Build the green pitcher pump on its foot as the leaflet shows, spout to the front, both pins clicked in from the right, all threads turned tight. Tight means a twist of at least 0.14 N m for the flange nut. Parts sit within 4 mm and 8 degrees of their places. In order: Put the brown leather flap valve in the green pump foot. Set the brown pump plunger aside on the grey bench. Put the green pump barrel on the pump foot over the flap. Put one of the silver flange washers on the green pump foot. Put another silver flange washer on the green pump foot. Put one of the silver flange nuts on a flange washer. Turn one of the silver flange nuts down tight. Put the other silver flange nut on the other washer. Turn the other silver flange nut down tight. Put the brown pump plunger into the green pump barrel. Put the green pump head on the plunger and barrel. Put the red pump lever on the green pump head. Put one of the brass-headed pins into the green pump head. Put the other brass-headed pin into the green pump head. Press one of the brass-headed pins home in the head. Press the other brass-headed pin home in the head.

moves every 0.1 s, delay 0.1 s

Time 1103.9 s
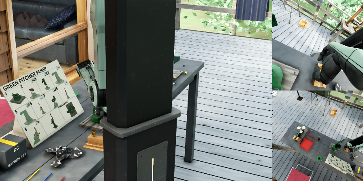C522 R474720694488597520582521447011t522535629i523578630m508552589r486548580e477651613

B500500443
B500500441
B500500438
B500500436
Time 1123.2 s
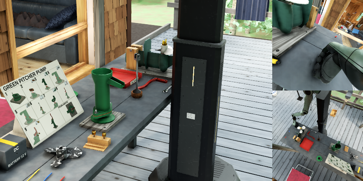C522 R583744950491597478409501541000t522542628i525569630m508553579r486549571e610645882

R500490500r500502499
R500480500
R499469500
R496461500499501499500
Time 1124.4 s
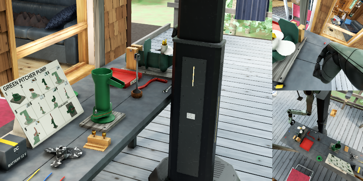C522 R575700952497596473421514559000t522541628i525568630m508553578r486551569e606649868

R485454503496513493500
R484455503496512492500
R484459502496511493500
R484464501497511494500
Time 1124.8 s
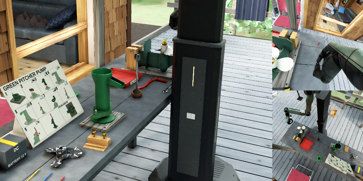C522 R569679953503595469436526573000t522541628i525568630m508553578r486551569e603648873

R484471499497509494500
R485478498498506495500
R491487499499504498500
hold
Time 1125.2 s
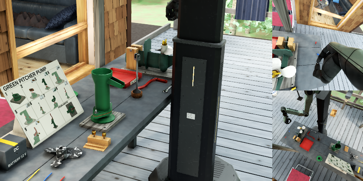C522 R562666953506593465450533580000t522541628i525568630m508553578r486551569e598646880

hold
hold
R500500500
hold
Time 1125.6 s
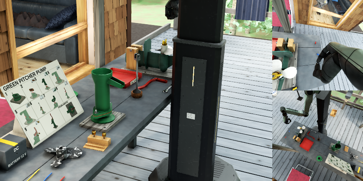C522 R561665953506593464451534580000t522541628i525568630m508553578r486551569e598645880

B500500502
B500500506
B500500511
B500500516
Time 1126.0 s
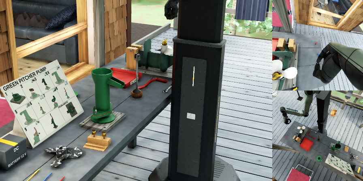C522 R559665952507593464450534579000t522541628i525568630m508553578r486551569e597645880

B500500521
R499500500 B500500525
B500500529
B500500534
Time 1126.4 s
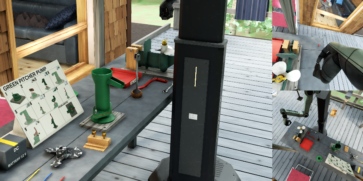C522 R551665949509593465445534576000t522541628i525568630m508553578r486551569e594645880

B500500538
B500500541
B500500545
R499500499 B500500548
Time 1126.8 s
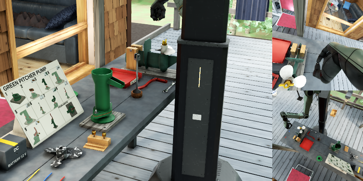C522 R535665942514593467435534568000t522541628i525568630m508553578r486551569e587645879

Rt502503499i500497499 B500500552
R500500500500499500500 B500500555
B500500558
B500500560
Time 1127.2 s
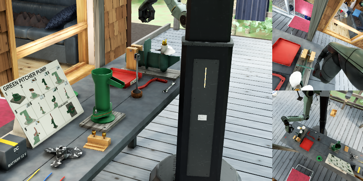C522 R519665931519593469425534557000t523541629i524568631m508553578r486551569e581645877

B500500562
B500500564
Rt500504498i501496498 B500500566
B500500567
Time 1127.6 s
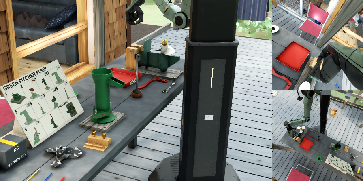C522 R501665914524593473415534541000t524541629i524568631m508553578r486551569e572645873

B500500568
B500500569
Rt500504499 B500500570
R500499499t500503499i500498499m500500501r500499501 B500500569
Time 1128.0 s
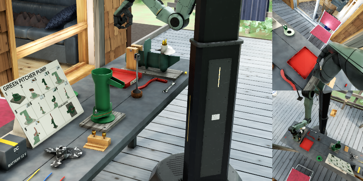C522 R486665891530593479409534522000t523541628i525568631m508553578r486551569e564645866

Rm500500502r500499502 B500500568
R500500500m500499503r500499503 B500500569
B500500568
B500500566
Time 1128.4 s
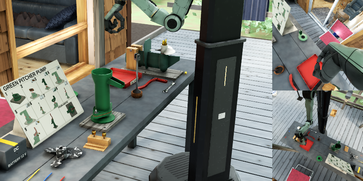C522 R475665865533593486406534502000t523542629i524568631m508553581r486550572e557645858

B500500565
B500500563
B500500561
B500500558
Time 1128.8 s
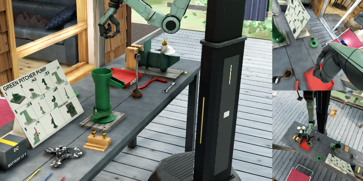C522 R471665840536593493408534483000t523542629i524568631m508552581r486550572e552645849

B500500556
B500500553
B500500550
B500500546
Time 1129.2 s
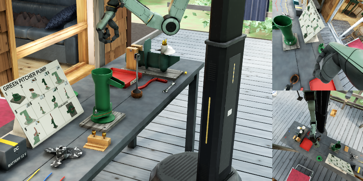C522 R471665818536593499412534467000t523542629i524568631m508552581r486550572e549645841

B500500542
R500500501 B500500538
B500500535
B500500531
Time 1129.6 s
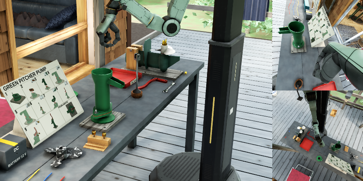C522 R474665802536593504417534456000t523542629i524569631m508552581r486550572e548645834

B500500526
B500500521
B500500517
R500500501500501500500 B500500513
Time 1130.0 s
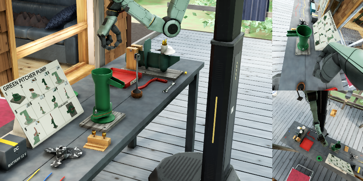C522 R476665793536593507420534450000t523542629i524569631m508552581r486550572e548645830

B500500508
R500499501
hold
hold
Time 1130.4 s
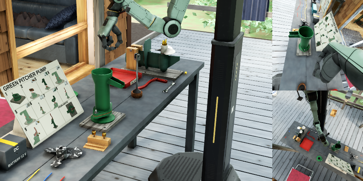C522 R477665791536593507421534449000t523542629i524569631m508552581r486550572e548645829

hold
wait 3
R499509494499504502500
R498518488498508504500
R498526482497511505500
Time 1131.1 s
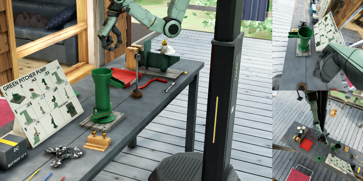C522 R476666790535594505419533451000t523542629i524569631m508552581r486550572e550646829

R498532478497513507500
R498535476496514508500i501497499
R498536475495515508500
R498537475495515508500t500504498i501496498m500501499r500500499
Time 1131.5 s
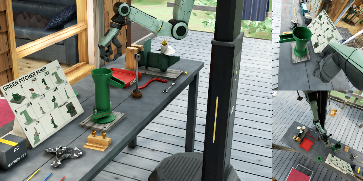C522 R475680780526596495409523466000t523542629i525569631m508552581r486550572e559648830

R499537475495515509500i500495498m500501498
R499535476495514508500r500500498
R500533477495512508500m500500498r500501498
R500530479495511508500
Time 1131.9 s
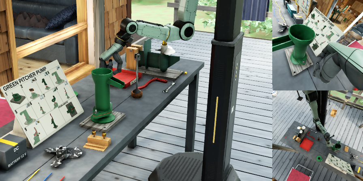C522 R474695768514598484402511486000t523541629i524568631m508553579r486550571e567650831

R500528481496511507500
R501528485497509505500
R501527490497505503500
R500523496498503502500
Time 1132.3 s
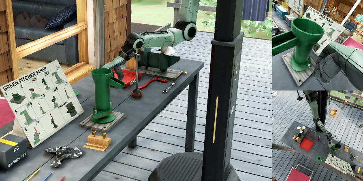C522 R473708760502597477400502501000t523541629i524568631m508553578r486551570e570650830

R500518499
R500510500t500504499i501496498
Rt500503499i501497498m500500501r500499501
R500500500m500500502r500499502
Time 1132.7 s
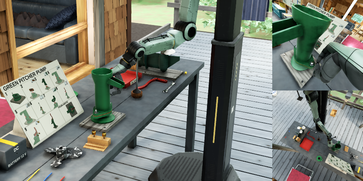C522 R473716758500597476400500504000t523541629i524568631m508553578r486551570e569650830

Rm500500503
Rr500499502
hold
hold
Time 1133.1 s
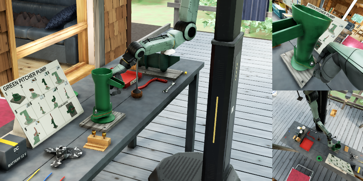C522 R473716758499597476400500504000t522541629i525568631m508553581r486550572e569650830

hold
R498502498498501500500
R496504494495503500500
R495505492493504501500
R495505492493503501500
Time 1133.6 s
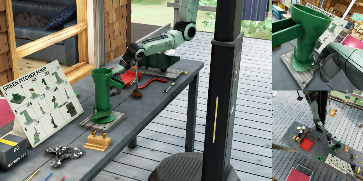C522 R472717757499596472400501506000t522541629i525568631m508553581r487549572e569650829

R496505494495503501500
R497503496496503501500
R499502498
hold
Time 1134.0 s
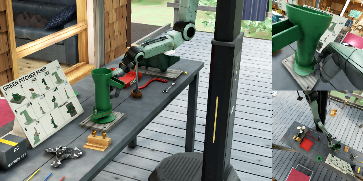C522 R470719754496593464401500510000t522541629i525568631m508553581r487549572e568650829

R500500500
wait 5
R500501500
R500503500499501500500
R499505500
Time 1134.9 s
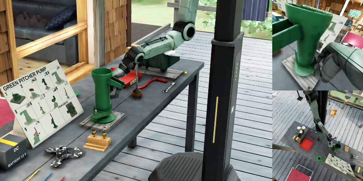C522 R470720753496593464401500511000t522541629i525568631m508553581r487549572e568650829

R500506500
R500505500
R500504500
hold
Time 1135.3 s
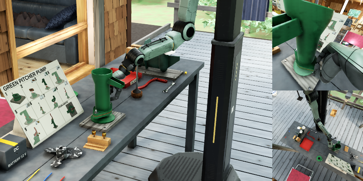C522 R470722753496593463401500512000t522541629i525568631m508553581r487549572e567650828

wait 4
Rt500502499i500499499
Rt500499500i500499500
Ri500501500
hold
Rt500498500i500503500m500500501r500500501
Rt500495500i499507500m500499504r500499504
Rt500494500i499508500m500499506r500499505
Rt500496500m500500506r500499505
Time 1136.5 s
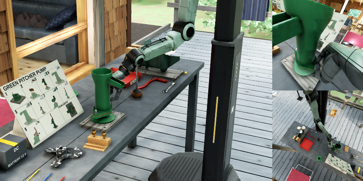C522 R470722753496593463401500512004t522539629i525571631m508553583r487549574e567650828

Rt500499500r500500503
Rm500500502r500500502
hold
Rm500500501
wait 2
R500492500
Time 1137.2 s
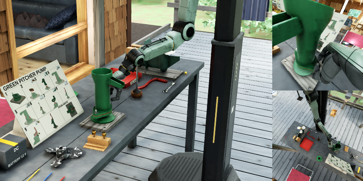C522 R470722753496593463401500512010t522535629i524577631m508552589r487548579e567650828

R501485499501501499500t500499500i499502500
R505486497503504499500t500495500i499505500
R509489495506507499500t500492500i499508500
R510493494507507499500t500490499i499510499
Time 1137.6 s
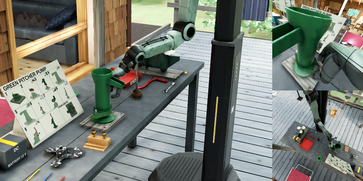C522 R471718753495594465401500515013t522534629i523579631m508552589r487548579e568650828

R509496494506507498500t499489505i498510504
R507498495505506498500t495489511i497509509
R505499496504504499500t496489515i498507513
Rt499493513i499508513
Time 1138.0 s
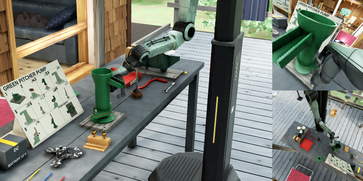C522 R475715751494596474403500525032t521521634i521592636m508552589r487548579e567649825

R501500500501500500500
hold
Rt501500501
R500501500
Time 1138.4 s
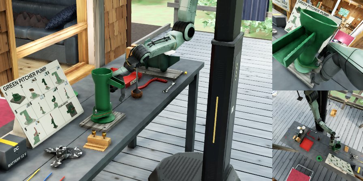C522 R475716751493597477404500527044t520513647i520600648m508552589r487548579e566649824

R500504500t500498500
R500508500
R500509499
R500508499
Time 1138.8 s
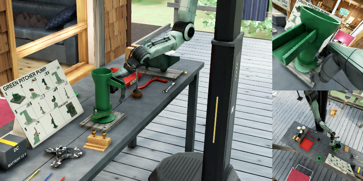C522 R475718751494597477404500527045t520512647i520600649m508552589r487548579e566649823

R500505500
hold
hold
R506499496
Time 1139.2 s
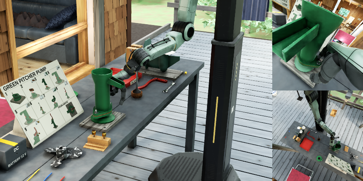C522 R475720750494597477404500526045t520512647i520600649m508552589r487548579e566649823

R512500492
R511500496
R507500502
R504500507i499499500
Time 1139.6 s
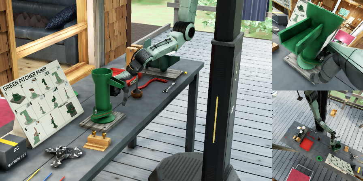C522 R479720748493597477404500526046t520512647i520602649m508552589r487548579e567649823

R502500509500500499500
R503501510i498496499
R505501510i498494499
R508500508t499500500i497492499
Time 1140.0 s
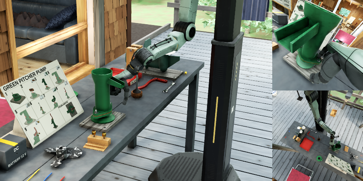C522 R479720751494597476403500525048t520512647i521606649m508552589r487548579e568649825

R510500503i498490500
R511500499t498500500i500489500
R510500497t501500500i501489500
R507500503i501491500
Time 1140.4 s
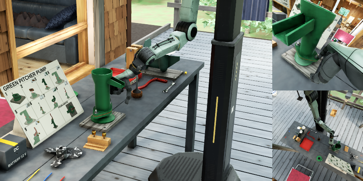C522 R483720753494597477404500527046t519512647i518602648m508553589r487548579e571650828

R503500512i501499501
R490500513t499500500i501504501
R477500506t499500500i500506500
R476500491i500504500
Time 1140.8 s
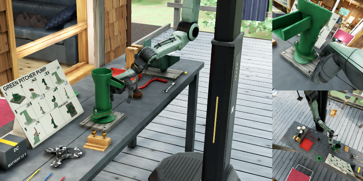C522 R483720756494597477404500526043t520512647i519596649m508553589r487548579e572650830

R484501479t501500500i500502500
R498500479
R509499486
R512499496
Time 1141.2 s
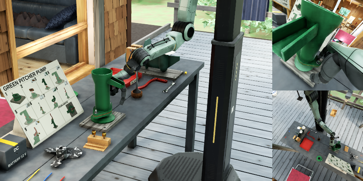C522 R476720750494597477403501526046t520512647i519601648m508553589r487548579e566649823

R508499503
R503500507
R502501509
R503501510i498495499
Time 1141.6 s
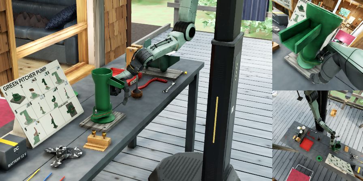C522 R479719749494597476403500526047t520512647i521604649m508553589r487548579e568649824

R506500510
R508500508i498492500
R510501503t499500500i499489500
R511501498t498500500i500489500
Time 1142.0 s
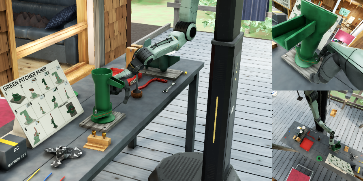C522 R480719753494597477403500526048t520512647i518606648m508553589r487548579e570650827

R510500497i501489500
R508500504i502491500
R503500512i501499500
R489500513i501505500
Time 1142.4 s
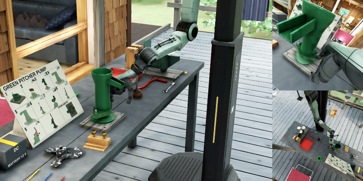C522 R485720753494597477404500526043t518512647i519595648m508553589r487548579e572650829

R477500506t501500500
R477500491t502500500i500504500
R484500479
R497500478
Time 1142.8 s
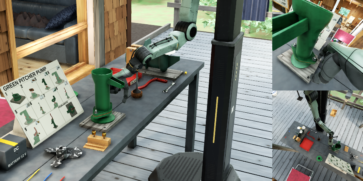C522 R477720754494597476403501526045t519512647i520600648m508553589r487548579e567649824

R509499486
R512499496
R508499504
R503500507i500499501
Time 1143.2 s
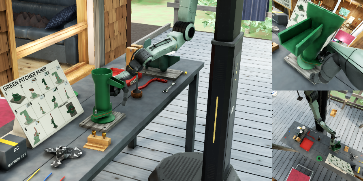C522 R479720748494597477403500526046t520512647i520601648m508553589r487548579e567649823

R502501509
R503501510i498497500
R505501510i498495500
R508501508i497492500
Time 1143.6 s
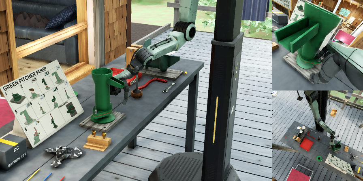C522 R479719751494597476403500525048t520512647i521606649m508553589r487548579e568649825

R510502504t499500500i498490500
R511502499i499489500
R511501497t498500500i501489500
R508499503i502490500
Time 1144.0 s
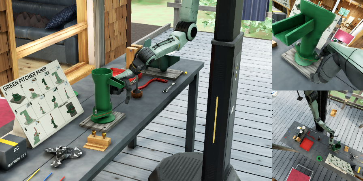C522 R483720753494597477404500527047t519512647i517604648m508553589r487548579e571650828

R503499511i501496500
R489501512i501504500
R476500506i500506500
R476500492t501500500
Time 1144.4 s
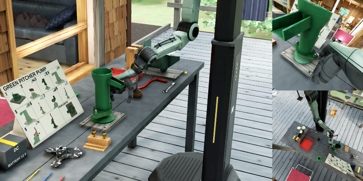C522 R483720756494597477404500526043t518512647i519596648m508553589r487548579e572650830

R485501479t502500500i500502500
R498500478
R509499486
R512499496
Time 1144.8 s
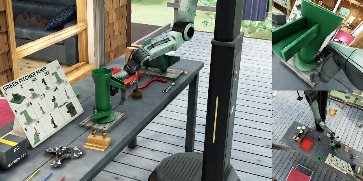C522 R476720750494597477403501526046t519512647i519601648m508553589r487548579e566649823

R508499504
R504500507
R502501509i499496500
R503502509i499494500
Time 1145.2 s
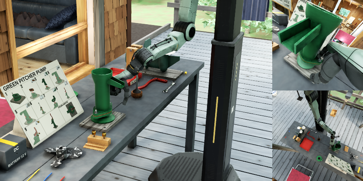C522 R479719750494597476403500526048t520512647i520605648m508553589r487548579e568649825

R506501508
R508501507t499500500i498492500
R510502504i499490500
R511502500t499500500i500488500
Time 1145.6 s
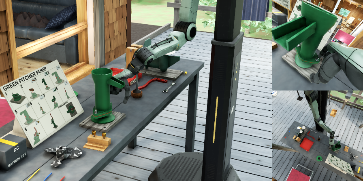C522 R480719752494597477403500526048t519512647i519607648m508553589r487548579e570650827

R511502498t501500500i501488500
R508501503i502490500
R503500512i501499500
R490500513i501505500
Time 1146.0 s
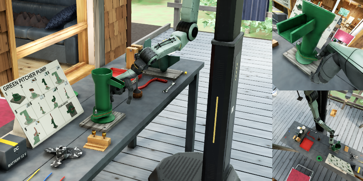C522 R485720753494597477404500526042t520512647i519594648m508553589r487548579e572650829

R477500506t499500500i500506500
R476500491
R484500479i500502500
R498500478
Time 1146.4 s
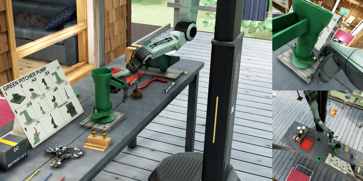C522 R477720755494597476403501526045t519512647i519600648m508553589r487548579e569650827

R510500486t501500500
R511499496
R508499504
R503500507
